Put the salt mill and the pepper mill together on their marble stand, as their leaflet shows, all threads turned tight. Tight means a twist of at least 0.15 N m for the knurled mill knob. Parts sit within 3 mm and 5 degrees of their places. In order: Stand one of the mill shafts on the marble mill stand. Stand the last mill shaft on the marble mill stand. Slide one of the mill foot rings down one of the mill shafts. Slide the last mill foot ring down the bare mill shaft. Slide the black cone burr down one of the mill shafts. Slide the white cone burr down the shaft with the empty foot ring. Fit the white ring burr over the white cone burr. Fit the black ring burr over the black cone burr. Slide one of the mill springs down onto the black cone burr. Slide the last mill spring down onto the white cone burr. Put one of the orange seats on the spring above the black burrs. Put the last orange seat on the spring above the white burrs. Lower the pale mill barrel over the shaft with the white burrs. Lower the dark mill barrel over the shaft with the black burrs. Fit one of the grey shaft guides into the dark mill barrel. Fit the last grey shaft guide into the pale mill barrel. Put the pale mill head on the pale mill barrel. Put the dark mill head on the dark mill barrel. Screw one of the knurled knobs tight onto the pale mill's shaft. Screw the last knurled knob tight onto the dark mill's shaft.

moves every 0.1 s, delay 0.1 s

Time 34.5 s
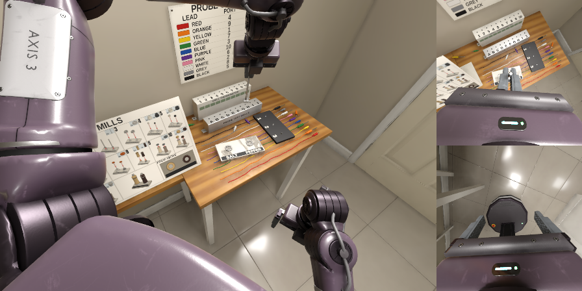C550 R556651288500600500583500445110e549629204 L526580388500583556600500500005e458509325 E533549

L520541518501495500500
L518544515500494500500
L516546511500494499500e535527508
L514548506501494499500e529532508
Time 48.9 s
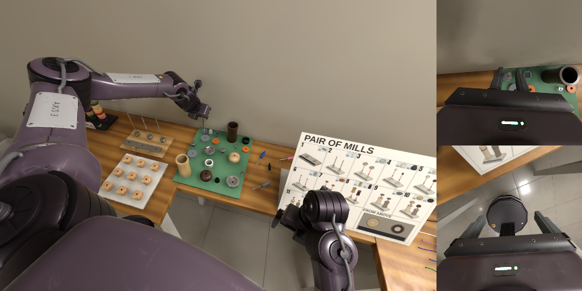C550 R556651288500600500583500445110e550629203 L484645417524583550590500457026e422553332 E533549

hold
hold
L501499498500500500474
hold
hold
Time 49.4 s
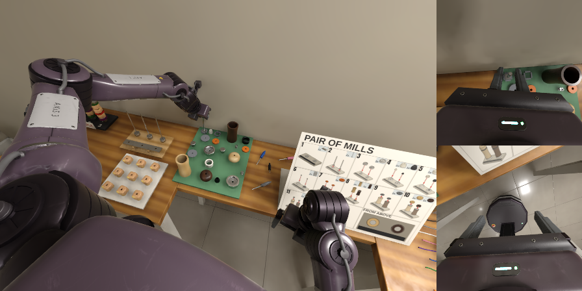C550 R556651288500600500583500445110e550629203 L485645418524583550590500457026e423553332 E533549

hold
hold
hold
hold
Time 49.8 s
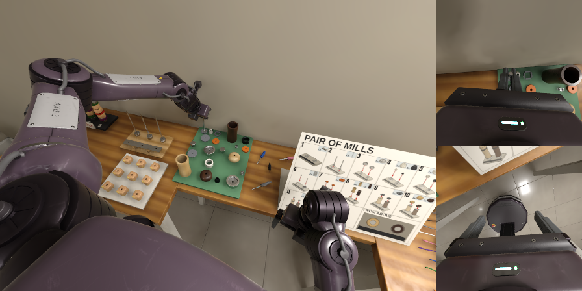C550 R556651288500600500583500445110e550629203 L484645418524583551590500457005e423553332 E533549

hold
L500491498
L501483498
L503473496
L505464493500498500500
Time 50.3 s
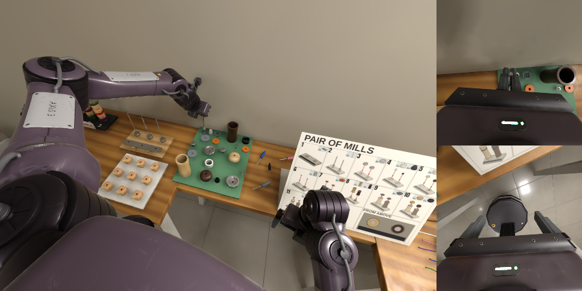C550 R556651288500600500583500445110e550629203 L485639417524583551590500457004e421551331 E533549

L509457489500496500500
L514455485500495500500
L517453482500494500500
L517453482500494500500e507482502
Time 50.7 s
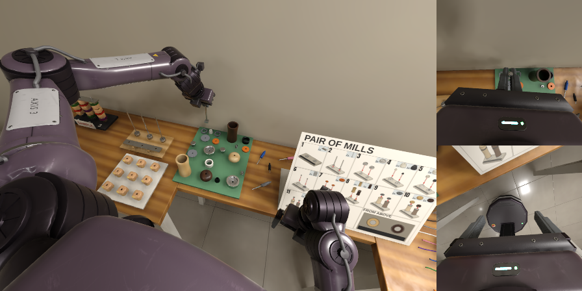C550 R556651288500600500583500445110e550629203 L490620411521583552593500464005e419546329 E533549

L517453482500494500500e510481503
L516453482499494500500
L516454482499494501500
L517454482500494501500
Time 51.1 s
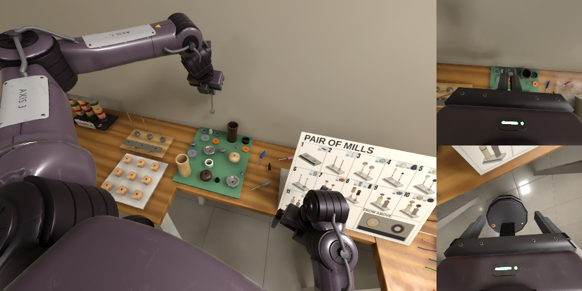C550 R556651288500600500583500445110e550629204 L497600404516583553596500472005e422539330 E533549

L518453482500494500500
L517454481500494500500e520470500
L515458482500494500500e521463496
L513462485500495500500e520466494
